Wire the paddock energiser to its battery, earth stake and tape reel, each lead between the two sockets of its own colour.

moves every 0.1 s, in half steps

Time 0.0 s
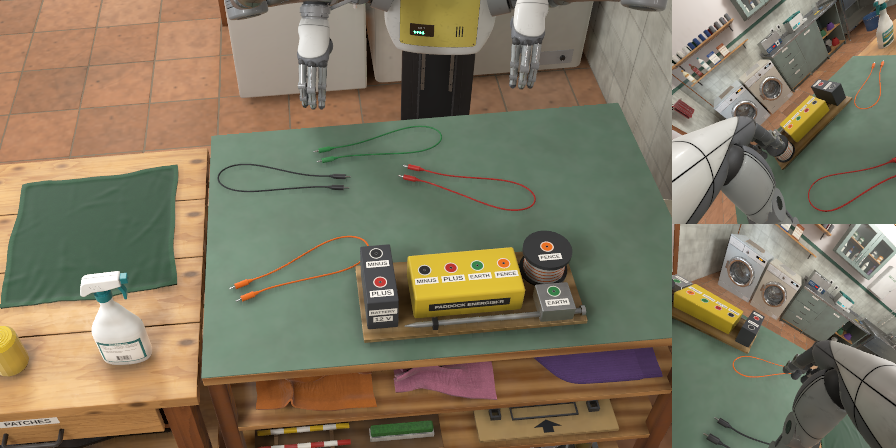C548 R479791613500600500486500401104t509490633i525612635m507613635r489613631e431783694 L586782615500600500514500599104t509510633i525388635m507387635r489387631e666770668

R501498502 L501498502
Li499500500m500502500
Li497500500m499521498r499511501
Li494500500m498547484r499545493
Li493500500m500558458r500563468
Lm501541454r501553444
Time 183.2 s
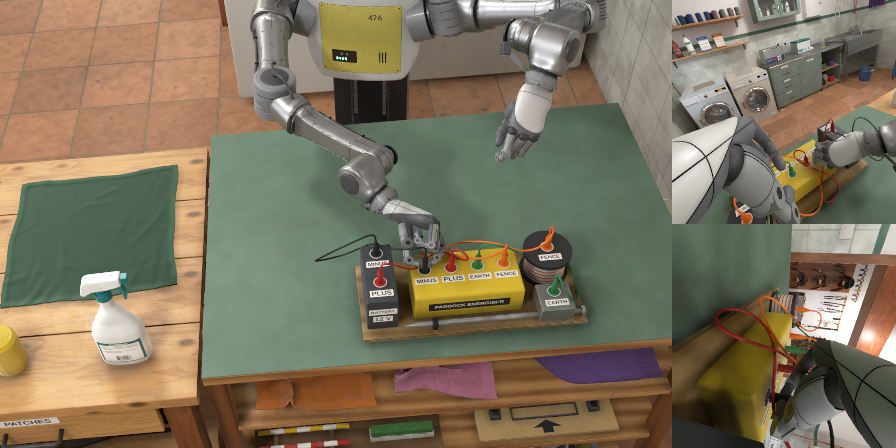C548 R531838521511553416599493508000t518542621i519563624m507549568r489546560e450809632 L569791557463593504513501599011t516469622i518430624m507453580r489457571e628775655

R500526504t504533482
Rt504533482
Rt504533482
Rt504533482
Rt504533482
Rt504533482
R501516507t504533482
R501506507t504533482
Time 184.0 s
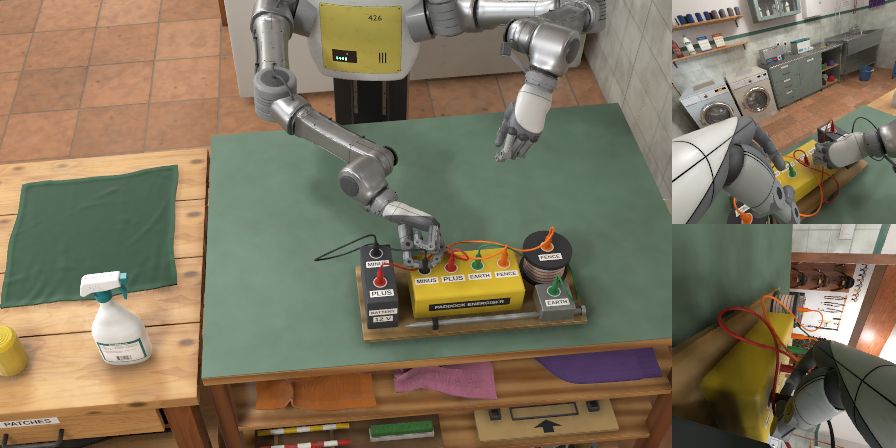C548 R531839521511553416599493508000t518542621i519563624m507549568r489546560e450810632 L569791556463593505513500599011t516469622i518430624m507453580r489457571e628775655

R501498507t504533482
R501496507t504533482
Rt504533482
Rt504533482
Rt504533482
R499496508t504533482
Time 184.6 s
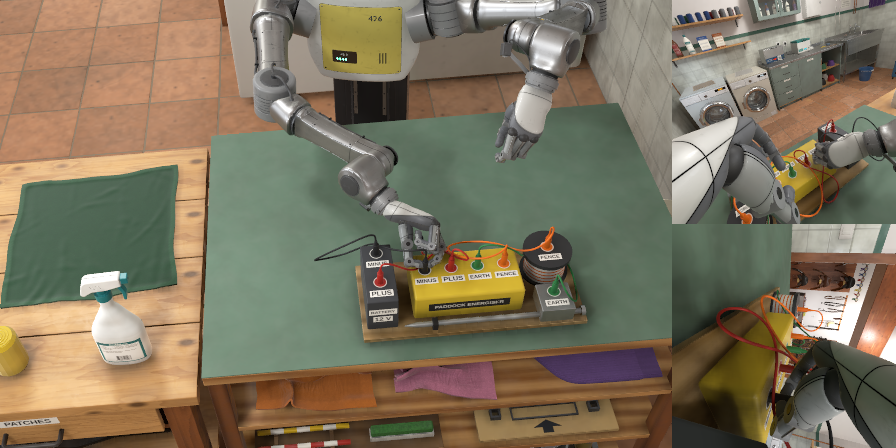C548 R531839521511554416599493508000t518542621i519563624m507549568r489546560e450809632 L569791556463593505513500599011t516469622i518430624m507453580r489457571e628775655

Rt504533482
Rt504533482
Rt504533482
Rt504532482i508467475
Rt503525487i506473482m500499502r500499502
Rt500507497i502489494m500498507r500498506
Rt499493501i500504499m499500509r500497508
Rt498491501i499507500m499501508r500497508
Rt498491501i499508500m500500506r500499506
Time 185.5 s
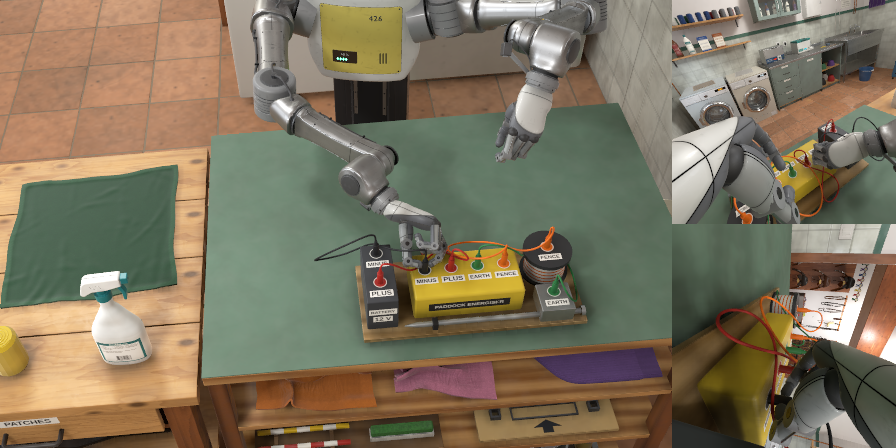C548 R531839521511553416599493508005t517536622i519566623m507548576r489543568e450809632 L569791556463593505513500599011t516469622i518430624m507453580r489457571e628775655

R496498505i499505501m500499504
Rt500498500i500501500m500500502
R497498507i500499500m500500501
R493484525t500501500
R489466545
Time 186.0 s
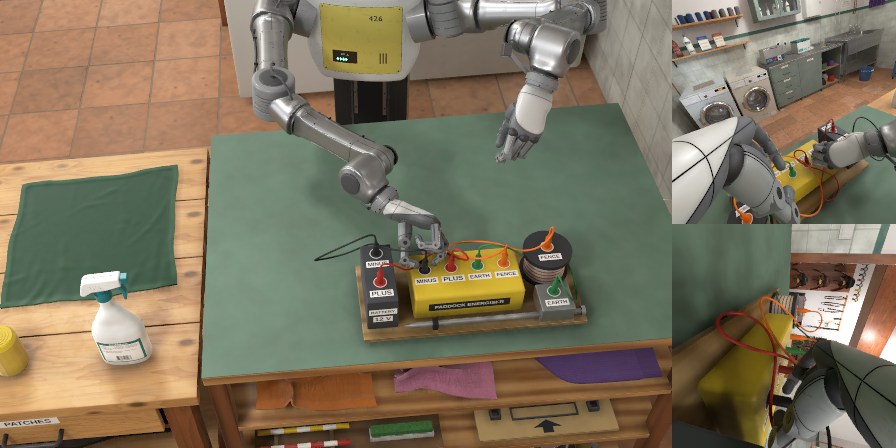C548 R531838523510554416599493508011t516531622i518570624m507547580r489543571e447808632 L569791556463593505513500599011t516469622i518430624m507453580r489457571e628775655

R483440554
R479422550
R475408537
R474402526
R465402520
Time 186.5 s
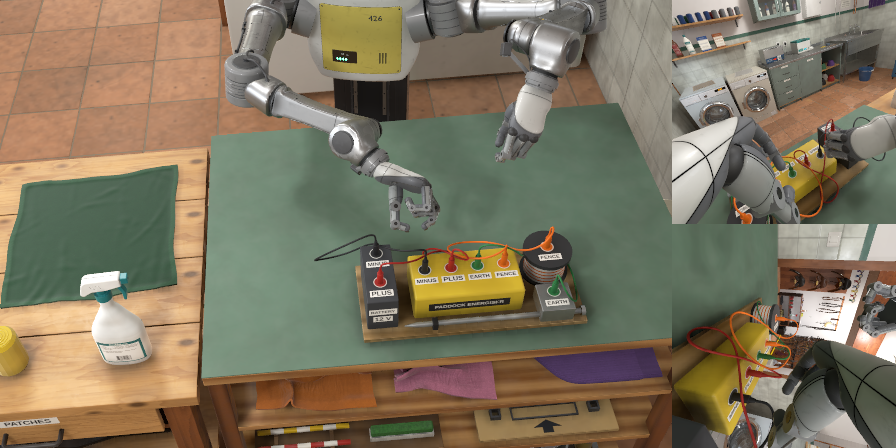C548 R526819532510553416599493508011t517532622i518570624m507547580r489543571e434797634 L569791556463593505513500599011t516469622i518430624m507453580r489457571e628775655

R455406518t500498500i500501500e471440518
R439414520t499495500i499505500
R427426523t499492500i499508500
R422440525t498490500i498510500
R423452523t498489502i499510502
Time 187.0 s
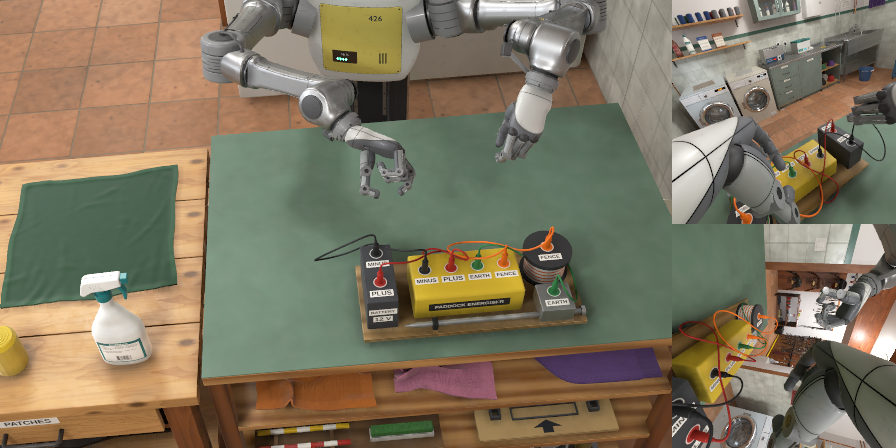C548 R513800536511553416599493508020t516526622i517576624m507547580r489543571e421785639 L569791556463593505513500599011t516469622i518430624m507453580r489457571e628775655

R430464522t498492503i499507503
R437472521i500504502e455488520
R447480517
R459484515
R475492509
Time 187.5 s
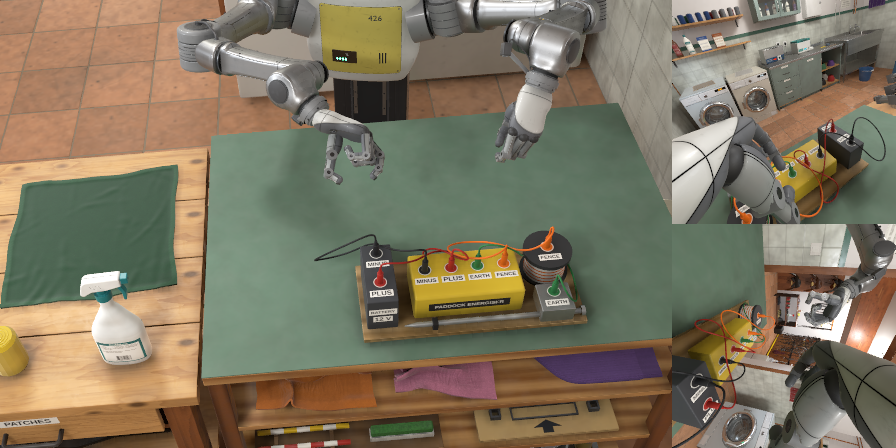C548 R496792541511553416599493508034t514516625i516585626m507547580r489543571e408782644 L569791556463593505513500599011t516469622i518430624m507453580r489457571e628775655

hold
hold
hold
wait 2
R497498503
R497498501
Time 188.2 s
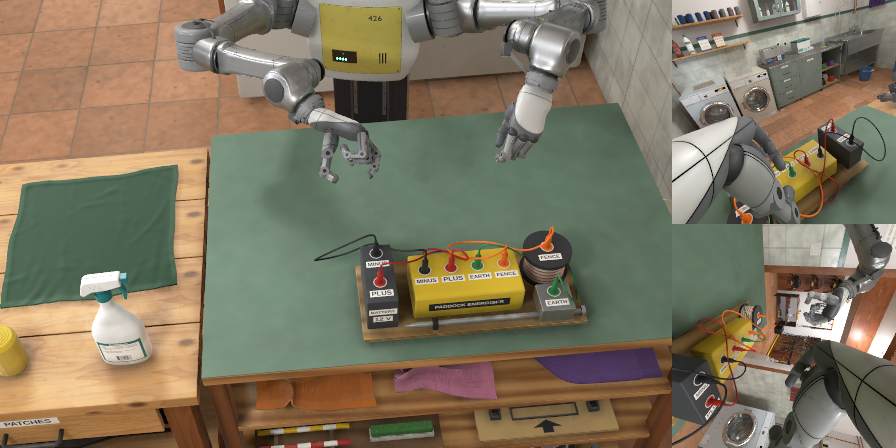C548 R495792541511554416599493508034t514516625i516585626m507547580r489543571e408782645 L569791556463593505513500599011t516469622i518430624m507453580r489457571e628775655

hold
hold
hold
hold
hold
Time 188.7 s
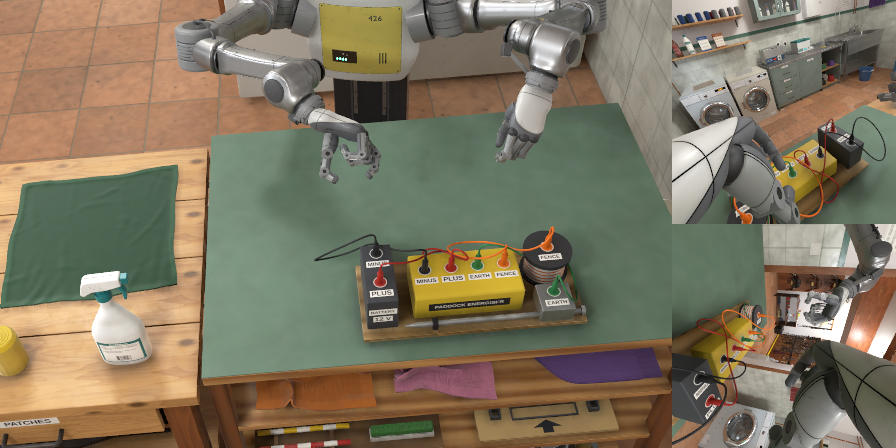C548 R495792541511554416599493508034t514516625i516585626m507547580r489543571e408782644 L569791556463593505513500599011t516469622i518430624m507453580r489457571e628775655

hold
hold
hold
hold
hold
